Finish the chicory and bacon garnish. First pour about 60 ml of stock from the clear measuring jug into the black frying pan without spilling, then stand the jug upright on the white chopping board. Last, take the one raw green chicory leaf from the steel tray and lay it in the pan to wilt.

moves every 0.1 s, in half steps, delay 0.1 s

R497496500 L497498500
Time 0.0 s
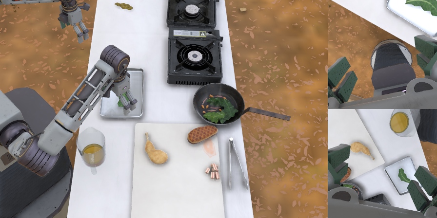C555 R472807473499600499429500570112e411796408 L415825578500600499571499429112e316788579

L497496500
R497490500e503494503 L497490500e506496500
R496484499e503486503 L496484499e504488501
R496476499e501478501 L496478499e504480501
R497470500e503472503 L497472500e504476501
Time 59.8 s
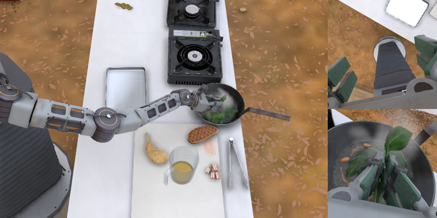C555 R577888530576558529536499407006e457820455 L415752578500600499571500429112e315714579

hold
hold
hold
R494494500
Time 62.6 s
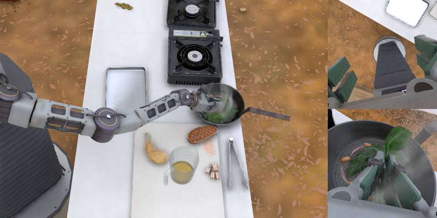C555 R576888530576558529536500407006e457820455 L416752578500600499571500429112e315714579

hold
hold
hold
hold
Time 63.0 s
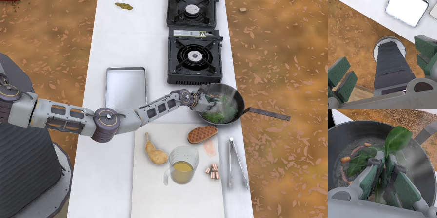C555 R576888530576558529536500407006e457820455 L416752578500600499571500429112e315714579

hold
hold
hold
hold
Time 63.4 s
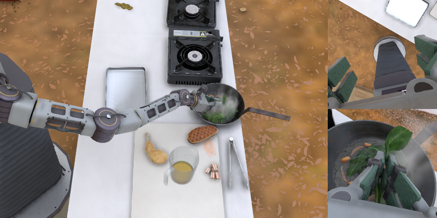C555 R576888530576558529536500407006e457820455 L416752578500600499571500429112e315714579

R494494500500500500540
R494494500500500500540
R496496499500500500540
R496496499500500500540
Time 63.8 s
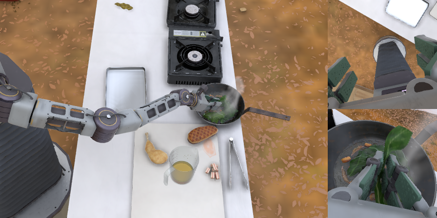C555 R576888531576558529536500407016e457820454 L416752578500600499571500429112e315714579

R496496499501500499528
hold
R496494499499500499500
R490488499
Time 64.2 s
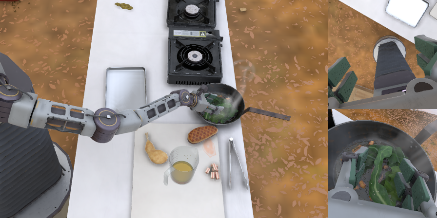C555 R576888530576557529536500407062e457820454 L416752578500600499571500429112e315714579

R480480495
R468468487
R457454482
R450444481
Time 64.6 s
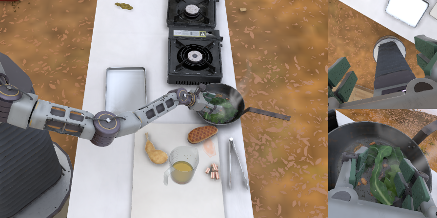C555 R573885529577557529536499407062e458819448 L416752578500600499571499429112e315714579

R444434478
R440428477
R437418477
R437414477
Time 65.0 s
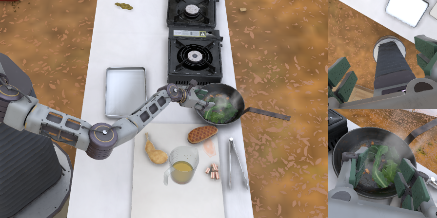C555 R562872525577557529536499407062e457812431 L415752578500600499571500429112e315714579

R441414479
R445424483
R458442486
R473462491
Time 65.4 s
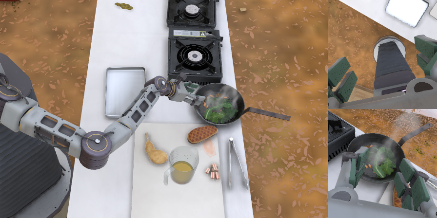C555 R549855520577557529536499407062e454804418 L415752578500600499571500429112e315714579

R487480496
hold
hold
R497494500
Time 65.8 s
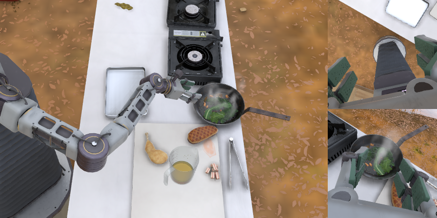C555 R546850519577557529536499407062e453802415 L416752578500600499571500429112e315714579

hold
hold
hold
R499496499
